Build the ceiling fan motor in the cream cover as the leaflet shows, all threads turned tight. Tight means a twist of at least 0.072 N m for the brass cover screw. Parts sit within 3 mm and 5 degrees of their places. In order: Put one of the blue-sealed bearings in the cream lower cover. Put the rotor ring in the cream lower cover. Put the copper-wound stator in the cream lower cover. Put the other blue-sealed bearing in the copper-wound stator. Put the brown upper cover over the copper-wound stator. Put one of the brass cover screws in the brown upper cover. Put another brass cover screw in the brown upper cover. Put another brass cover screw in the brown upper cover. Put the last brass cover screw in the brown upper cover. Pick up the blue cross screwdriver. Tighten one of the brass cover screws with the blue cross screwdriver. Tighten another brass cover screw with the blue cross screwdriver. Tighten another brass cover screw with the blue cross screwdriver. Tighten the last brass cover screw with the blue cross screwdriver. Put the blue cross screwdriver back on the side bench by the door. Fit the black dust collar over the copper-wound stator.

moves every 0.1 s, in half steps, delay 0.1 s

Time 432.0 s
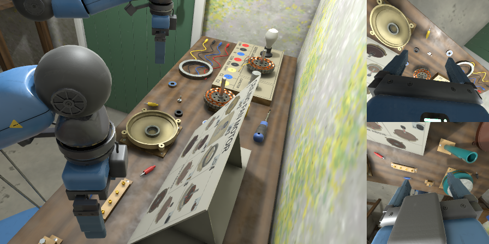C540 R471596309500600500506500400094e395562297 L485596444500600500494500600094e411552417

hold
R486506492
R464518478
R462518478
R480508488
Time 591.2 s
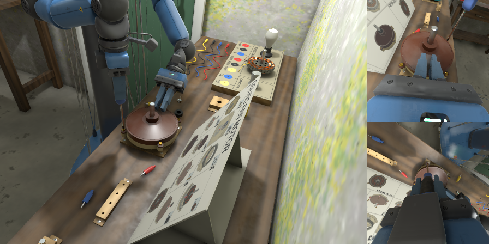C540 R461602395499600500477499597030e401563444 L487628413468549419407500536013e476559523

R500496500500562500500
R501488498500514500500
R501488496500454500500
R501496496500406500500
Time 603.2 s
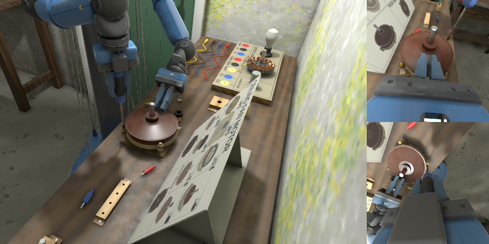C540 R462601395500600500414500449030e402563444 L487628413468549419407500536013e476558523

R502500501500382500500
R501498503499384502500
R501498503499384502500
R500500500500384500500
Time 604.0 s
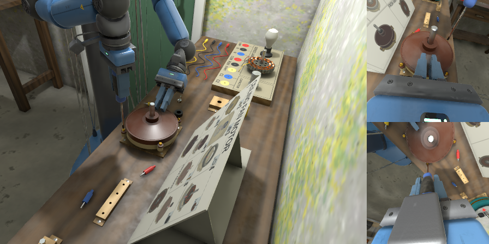C540 R462601395500600500568500427030e402563444 L487628413468549419407500536013e476558523

R498500499500392500500
R498500499500434500500
R500500500500478500500
R500500500500496500500
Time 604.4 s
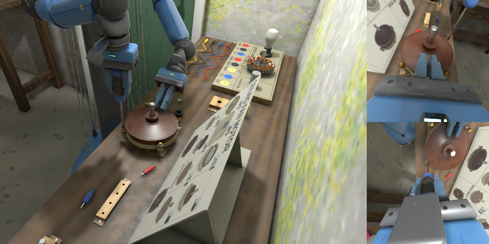C540 R462601396500600500600500491030e401563444 L487628413468549419407500536013e476558523

hold
R501500498
R501508498
R501514498500508500500
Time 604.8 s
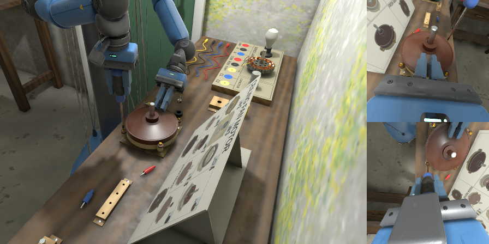C540 R462601396500600500600500493030e401563444 L487628413468549419407500536013e476558523

R501510498500548500500
R501504498500592500500
R501504498500612500500
R501504496500618500500
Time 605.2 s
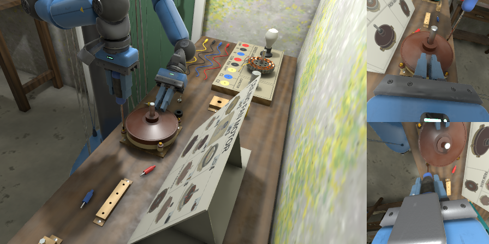C540 R462603396500600500586500448030e401563444 L487628413468549419407500536013e476558523

R501504496500618500500
R501504496500618500500
R501504496500618500500
R499504496500618500500
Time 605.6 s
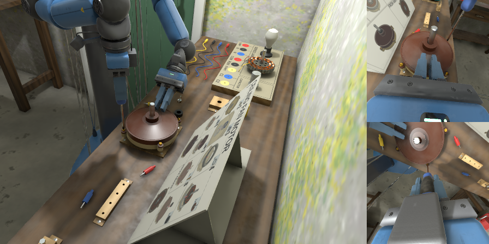C540 R462603395500600500514500401030e402563444 L487628413468549419407500536013e476558523

R499504497500618500500
R499504497500616500500
R499504497500616500500
R497504497501618498500
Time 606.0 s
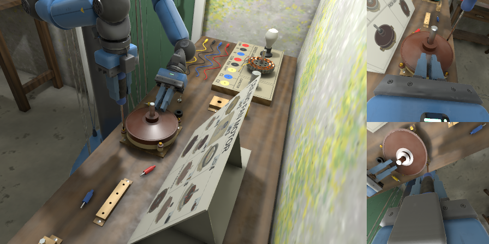C540 R462603395500600500432500427030e402563444 L487628413468549419407500536013e476559523

R496504499500618500500
R498504499500618500500
R498504499500618500500
R498504499500616500500
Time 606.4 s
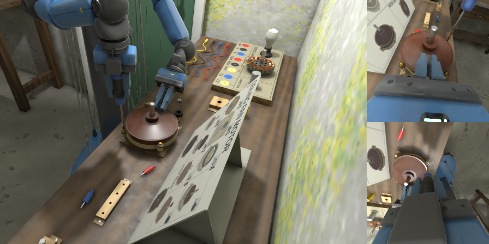C540 R461603395500600500400500507030e401563444 L487628413468549419407500536013e476559523

R498504499500618500500
R498504499500618500500
R500504500500618500500
R499504502500618500500
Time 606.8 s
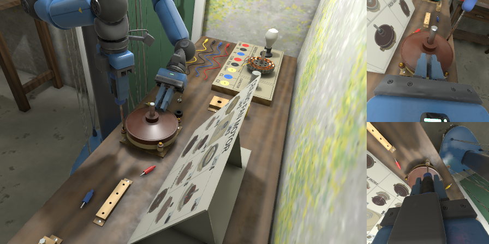C540 R461603395500600501442500582030e401563444 L487628413468549419407500536013e476559523

R499504502500616500500
R500502500500610500500
R500496500500568500500
R500488500500516500500
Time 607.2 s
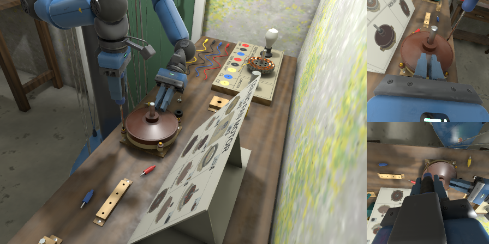C540 R461603395500600500520500598030e401563444 L487628413468549419407500536013e476559523

R501490498499454502500
R501496496499408502500
R501498496500388500500
R499498497500384500500
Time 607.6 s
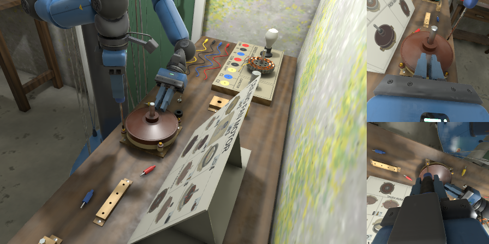C540 R461601395500600500477500597030e401563444 L487628413468549419407500536013e476558523

R499500497500384500500
R501500498500384500500
R503500497502384501500
R503500497502384501500
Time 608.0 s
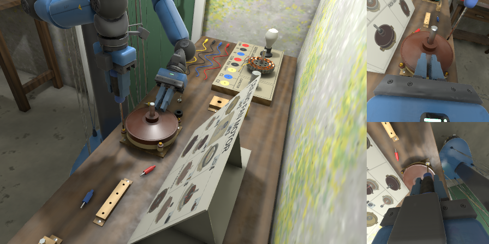C540 R461601395500600500410500544030e401563444 L487628413468549419407500536013e476558523

R503500499500384500500
R503500499500382500500
R503500499500382500500
R503500499500384500500
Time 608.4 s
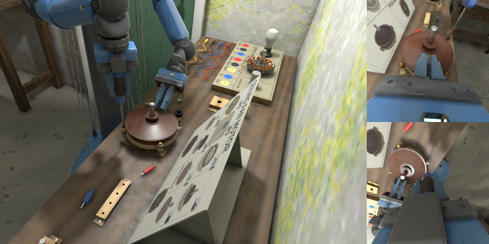C540 R462601395500600500409500458030e402563443 L487628413468549419407500536013e476558523

R502500501500384500500
R502500501500384500500
R500498500500384500500
R500498500500384500500
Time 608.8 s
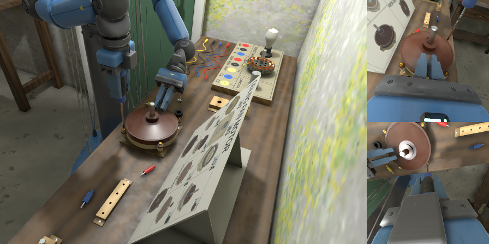C540 R462601395500600500475500403030e402563443 L487628413468549419407500536013e476558523

R502500501500384500500
R501500503500382500500
R499500502500382500500
R497500501500384500500
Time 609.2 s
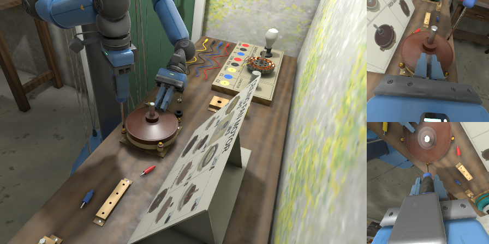C540 R462601395500600500560500420030e402563443 L487628413468549419407500536013e476558523

R498500499500384500500
R500500500500392500500
R500500500500432500500
hold
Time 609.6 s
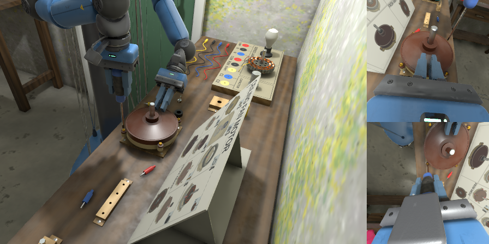C540 R462601396500600500599500488030e402563444 L487628413468549419407500536013e476558523

hold
hold
R501508498500500500500
R503516499500508500500
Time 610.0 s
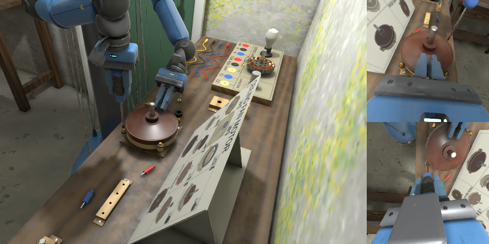C540 R462601396500600500600500492030e402563444 L487628413468549419407500536013e476558523

R501512498500548500500
R501504498500592500500
R501504498500614500500
R501504498500618500500
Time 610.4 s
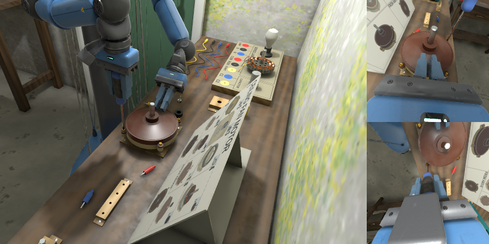C540 R462603396500600500586500448030e402563444 L487628413468549419407500536013e476558523

R501504496500618500500
R499504496500618500500
R499504497501618498500
R499504497500618500500
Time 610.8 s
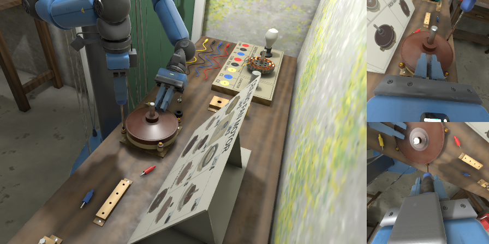C540 R462603395500600500514500401030e402563444 L487628413468549419407500536013e476558523

R499504497500618500500
R499504497500618500500
R499504497500618500500
R499504497500618500500
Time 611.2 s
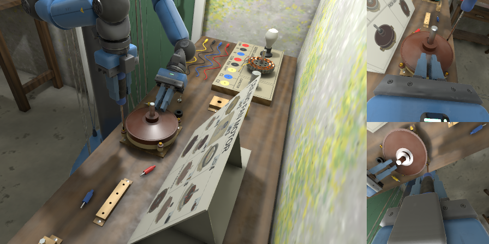C540 R462603395500600500432500427030e402563444 L487628413468549419407500536013e476559523

R499504497501618498500
R498504499501618498500
R498504499500618500500
R498504499500618500500
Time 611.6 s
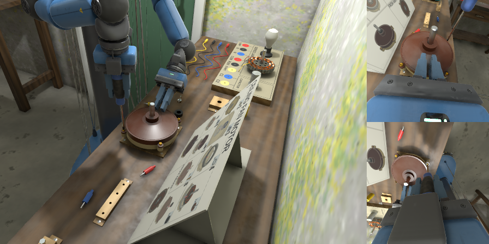C540 R461603395500600500400500507030e401563444 L487628413468549419407500536013e476559523

R498504499500618500500
R498504499500618500500
R499504502500618500500
R499504502498618499500
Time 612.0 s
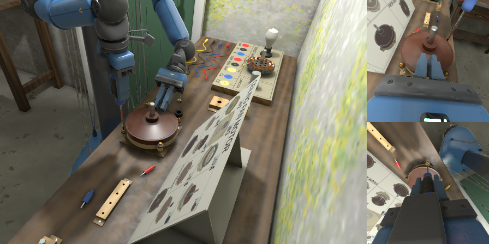C540 R461603395500600501442499582030e401563444 L487628413468549419407500536013e476559523

R500504500500618500500
R500502500500610500500
R500496500500570500500
R501488498500518500500
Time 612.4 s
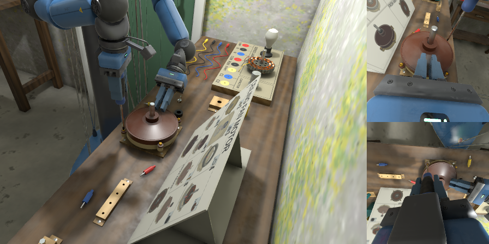C540 R461603396500600500520500598030e401563444 L487628413468549419407500536013e476559523

R501488498500454500500
R499494497500406500500
R499500497500388500500
R501500496500384500500
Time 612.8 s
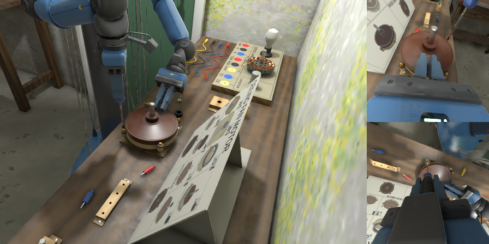C540 R461601395500600500477500597030e401563444 L487628413468549419407500536013e476558523

R501500496500384500500
R501500498500384500500
R501500498500384500500
R501500498499384502500
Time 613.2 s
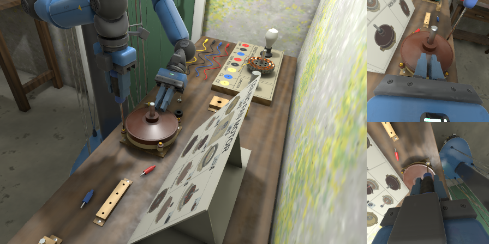C540 R461601395500600500410500544030e401563444 L487628413468549419407500536013e476558523

R501500496499384502500
R503500499500384500500
R503500499500384500500
R503500499500382500500
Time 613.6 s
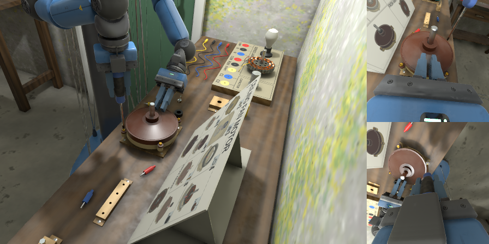C540 R461601395500600500409500458030e402563444 L487628413468549419407500536013e476558523

R502500501500382500500
R502498501500384500500
R502498501500384500500
R502500501499384502500
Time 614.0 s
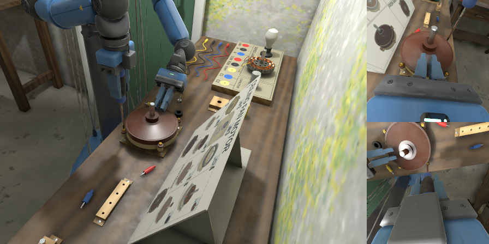C540 R462601395500600500475500403030e402563444 L487628413468549419407500536013e476558523

R500500500499384502500
R500500500500384500500
R499500502500384500500
R499500502500382500500
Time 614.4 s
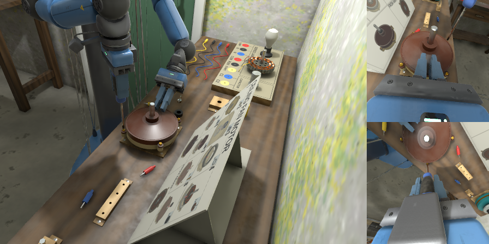C540 R462601395500600500559500419030e402563444 L487628413468549419407500536013e476558523

R499500502500382500500
R500500500500392500500
R500500500500434500500
R500500500500476500500
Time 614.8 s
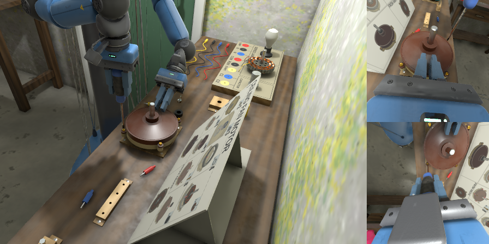C540 R462601396500600500599500488030e401563444 L487628413468549419407500536013e476558523

hold
hold
R501508498
R501514498500508500500
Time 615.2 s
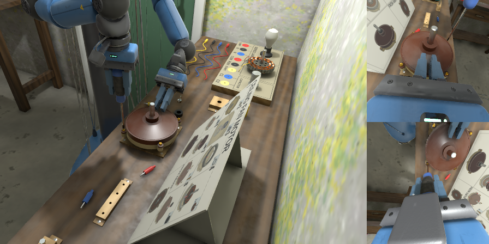C540 R462601396500600500600500493030e401563444 L487628413468549419407500536013e476558523

R501510498500546500500
R501504498500588500500
R501504496500606500500
R501504496500610500500
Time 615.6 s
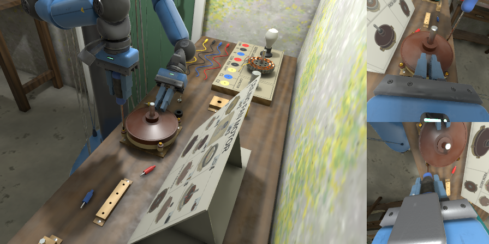C540 R462603396500600500587500450030e401563444 L487628413468549419407500536013e476558523

R501504496500610500500
R499504496500610500500
R499504497501610498500
R499504497500610500500
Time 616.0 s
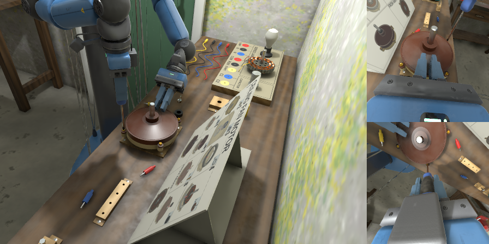C540 R462603395500600500522500402030e402563444 L487628413468549419407500536013e476558523

R499504497500610500500
R499504497500612500500
R499504497500612500500
R499504497500610500500
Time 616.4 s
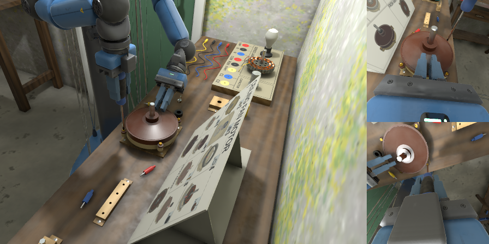C540 R462603395500600500442500419030e401563444 L487628413468549419407500536013e476559523

R499504497500610500500
R498504499501612498500
R498504499501612498500
R498504499500610500500
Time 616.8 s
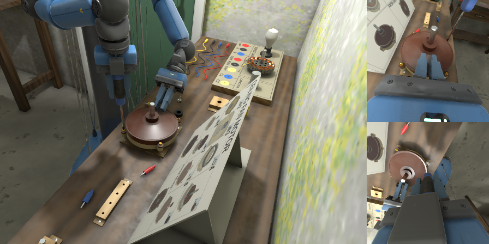C540 R461603395500600500401500488030e401563444 L487628413468549419407500536013e476559523

R498504499500612500500
R498504499500604500500
R498504499500568500500
hold
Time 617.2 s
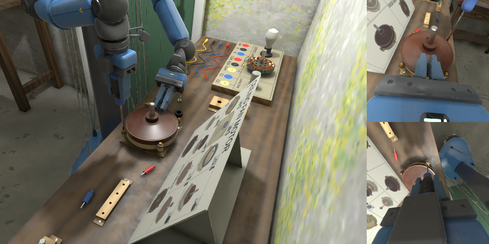C540 R461603395500600500419500559030e401563444 L487628413468549419407500536013e476559523

hold
hold
R501500498500498500500
R501496498500494500500
R499484496500490500500
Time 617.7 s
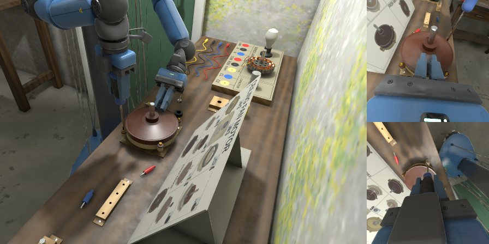C540 R461603395500600500422500562030e401563444 L487628413468549419407500536013e476559523

R501474490500480500500
R507480479500446500500
R513492469500412500500
R519498464500396500500
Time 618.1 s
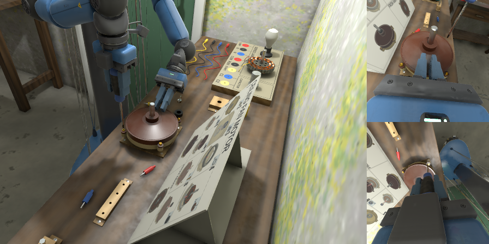C540 R462599393500600500410500544030e403562442 L487628413468549419407500536013e476559523

R524500464500392500500
R527500467500392500500
R529498472500392500500
R532498475500392500500
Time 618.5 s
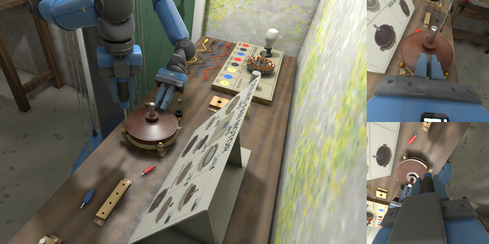C540 R466599385500600500406500465030e409560436 L487628413468549419407500536013e476558523

R535500479500394500500
R538500484498392499500
R538500488498392499500
R539498493500392500500
